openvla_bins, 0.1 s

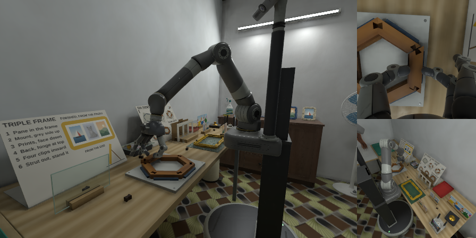R -137 183 823, -13 99 -5, -86 -8 51, 25, tips 0 -27 158, 30 97 175, 0 22 160, -30 98 175. Base. Camera 361, 0 -99 -16

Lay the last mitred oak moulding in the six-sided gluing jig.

129 130 128 128 128 128 17 128 128 128 128 128 128 128 128 128 128 128 128 128 128 128
